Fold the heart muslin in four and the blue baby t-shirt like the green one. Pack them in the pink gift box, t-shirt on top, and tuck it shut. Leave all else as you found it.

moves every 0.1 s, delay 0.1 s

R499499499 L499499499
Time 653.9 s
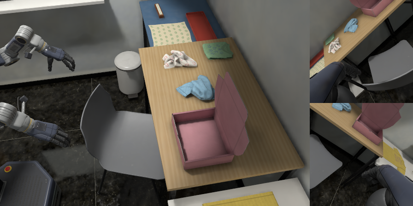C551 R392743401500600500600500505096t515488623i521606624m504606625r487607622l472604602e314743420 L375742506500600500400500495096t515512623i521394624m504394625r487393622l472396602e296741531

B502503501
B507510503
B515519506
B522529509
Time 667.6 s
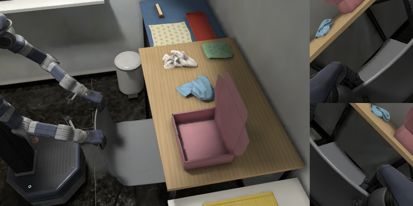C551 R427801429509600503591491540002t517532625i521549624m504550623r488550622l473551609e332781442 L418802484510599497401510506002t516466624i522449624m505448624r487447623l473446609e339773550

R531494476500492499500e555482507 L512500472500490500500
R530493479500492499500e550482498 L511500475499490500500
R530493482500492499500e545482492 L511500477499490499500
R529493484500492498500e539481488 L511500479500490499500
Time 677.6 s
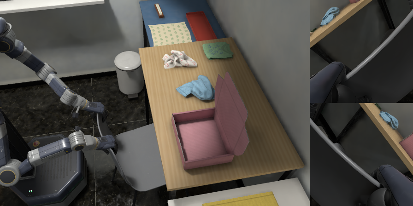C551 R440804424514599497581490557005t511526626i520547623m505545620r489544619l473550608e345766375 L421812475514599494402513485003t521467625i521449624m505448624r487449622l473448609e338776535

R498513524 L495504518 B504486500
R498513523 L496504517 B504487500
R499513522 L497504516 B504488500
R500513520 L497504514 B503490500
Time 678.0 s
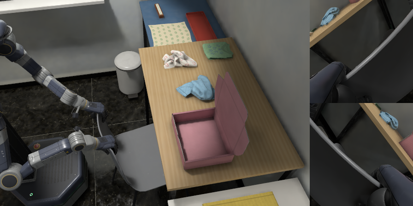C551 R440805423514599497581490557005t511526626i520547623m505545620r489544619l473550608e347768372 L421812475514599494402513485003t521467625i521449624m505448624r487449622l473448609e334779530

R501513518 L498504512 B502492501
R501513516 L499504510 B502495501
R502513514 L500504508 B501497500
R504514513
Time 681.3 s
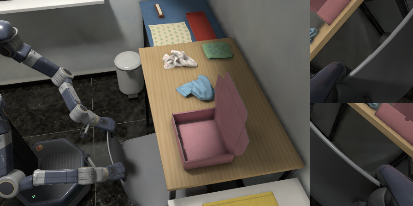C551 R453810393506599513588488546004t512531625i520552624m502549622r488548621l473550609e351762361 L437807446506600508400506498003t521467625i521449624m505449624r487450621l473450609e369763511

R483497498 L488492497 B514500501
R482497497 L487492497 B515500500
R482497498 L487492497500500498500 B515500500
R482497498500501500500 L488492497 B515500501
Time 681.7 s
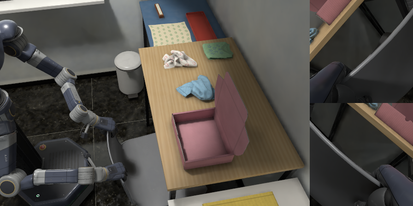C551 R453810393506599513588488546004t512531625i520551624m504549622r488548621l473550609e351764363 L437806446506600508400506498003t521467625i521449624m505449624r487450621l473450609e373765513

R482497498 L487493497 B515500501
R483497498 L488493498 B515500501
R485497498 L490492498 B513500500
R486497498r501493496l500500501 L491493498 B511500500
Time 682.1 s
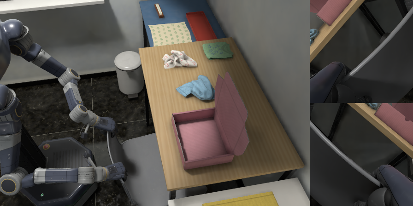C551 R453810393506599513588488546004t512531625i520551624m504549622r488548621l473550609e351765365 L438806446506599509400506498003t521467625i521449624m505449624r487450621l473450609e377767514

R488497498 L493493498 B510500500
R490497499 L495492499 B508500501
R492497500 L498493499 B506500501
Rt503543479 L499493500
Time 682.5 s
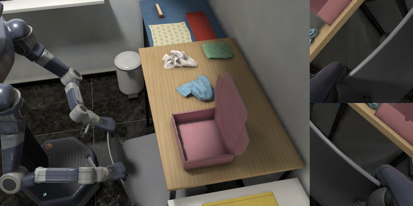C551 R453810393506599513588488546004t512531625i520551624m504549622r488547620l472550610e351766367 L438806446506599509400506498003t521467625i521449624m505449624r487450621l473450609e379768515

L501493500
hold
hold
R498497500
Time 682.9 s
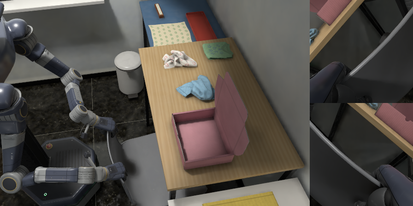C551 R453810393506599513588489546004t512531625i520551624m504549622r488547620l472550610e351766368 L437806446506599509400506498003t521467625i521449624m505449624r487450621l473450609e380768515

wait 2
R498495503501502500500 L504495504500502499500
R498497506502504500500 L510491507501504499500
R496499508502506500500 L513488510501504498500r501503499
R496499509503507500500 L515488511501505497500
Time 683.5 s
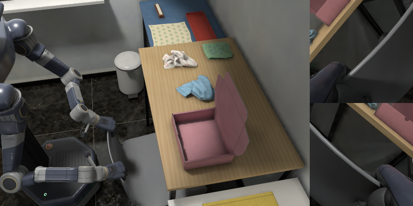C551 R452810394506599514589488544004t512531625i520551624m504549622r488548620l472551610e350767369 L438806448506599510400505502003t521467625i521449624m505449624r487450621l473450609e380768516

R496499513503507499500 L514490514501506498500
R496499515502507499500 L515491515501506498500
R497499511501505500500 L511492511500504498500
Rt502543479 L506494504
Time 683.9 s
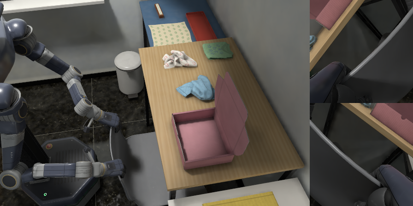C551 R451810399508598516593487535004t512531625i520551624m504549622r488547620l472550610e347770374 L443804454508599512401506511003t521467625i521449624m505449624r488450621l473450609e379769521

hold
R499499500
R499499503 L505495501
R500499514501504500500 L511495513499503499500
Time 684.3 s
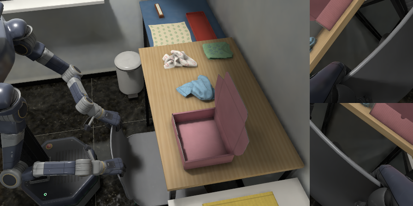C551 R451810400508598516593487533004t512531625i520551624m504549622r488547620l472550610e346771375 L443804455508599512401507513003t521467625i521449624m505449624r488450621l473450609e379769522

R500499526501507500500 L518495526499506499500
R501500533500508500500i499477487m501488492r501493496l500500499 L523495532499507498500
R503500533500509500500 L524496531499508498500e496499523
R504501531501509500500 L525497529499509499500
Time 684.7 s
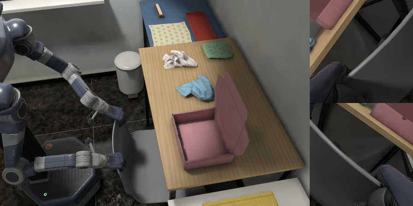C551 R451810409509598515596487525004t512531625i520551624m504549622r488547620l472550609e346775382 L448804464509599511402506520003t520468625i521450624m505449624r488450621l473450609e376770529

R505501528501508499500r502492496l501499500 L524497526499508499500
R504501517 L516498515t505455475i499518490m500507496r500502499
R502501504500502500500 L508499503
hold
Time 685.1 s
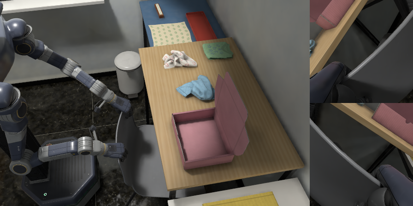C551 R452809421511598515598486515004t512530625i520551624m504548622r487547620l473550609e347779393 L456803476510599509405506531003t520468625i520450624m505449623r488450621l473450609e375769536

Lt502455476r501505498
R501502499 L504501499
R499499511499500500500 L505502510499500499500
R497497524498501501500 L506504524497501500500
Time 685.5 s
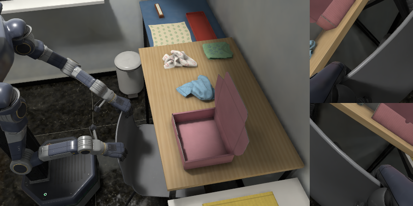C551 R452809421511598515598487514004t512530625i520551624m504548622r487547620l473550609e347779394 L456803476510599509405506531003t519468625i520450624m505450623r487451621l472450609e375769536

R497499537497504501500 L511507537495503500500
R498501546495506500500 L514510545494505499500e482501522
R500502549494505500500 L514514548494505499500
R502502547494503500500 L512515546493503499500
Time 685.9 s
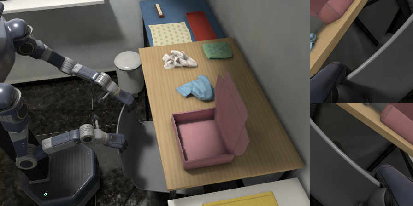C551 R451810436510599509599489510004t512531625i520551624m504549622r487547620l473550609e349781403 L458806490508600504407507535003t519468625i520450624m505450623r487451621l472450609e368770544

R503498544493501500500 L511512543493501499500
R503493541493500501500 L509507540493499499500
R507487539494499501500 L509504539494497500500
R513485533495497500500 L509504534494496501500
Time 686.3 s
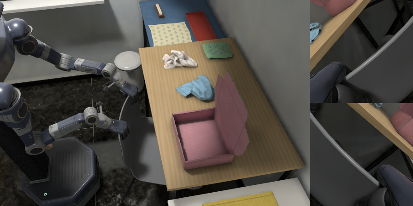C551 R452811454509600499599491508005t512529625i520550624m505547621r488545619l473549609e352782422 L462810508509599494408510538004t519468625i520450624m505449623r487450621l472449609e362770550

R517486517496495500500t503546478m501491494r501496498 L508505519494494501500
R518490500497494500500 L505505504495493501500e499501500
R513494494498495500500 L502506497497494501500
hold
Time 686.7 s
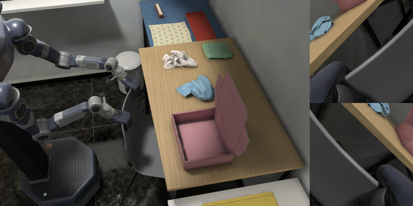C551 R457805461508599493599493513004t512528625i520549624m504546621r488544619l473549609e356779437 L464809516509599488406512533004t519468625i520450624m505449623r487450622l473448609e362769552

Rm502491493r501497498 L502507502
hold
L501507503
R500498496 L497504497500498501500
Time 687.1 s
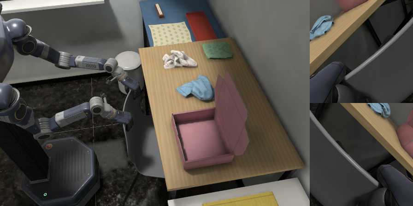C551 R457805460508599492599493515004t512528625i520549624m504546620r488544619l473549609e357779438 L464809515509599488406512531004t519468625i520450624m505449623r487450622l473448609e362769552

R498496489501498500500 L493501490500497501500
R502497480501494500500 L492502481500493501500
R507497473501491499500 L491503474499490500500
R511497467501490498500 L491503468499489500500
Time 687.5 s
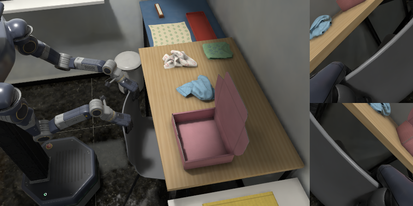C551 R457805456507600493598494518004t512528625i520550624m504546620r488544619l473549609e357780435 L462809510508599489405511528004t519468625i520450624m505448624r487449622l472448610e360771550

R514497465501490498500 L494503466500489500500
R516498463501490498500 L497502462500489499500
R518499461501490498500t502546478i499478487m501491495r502496498e523495509 L500502460500489499500
R519501458502490499500e529493510 L501503457501490500500
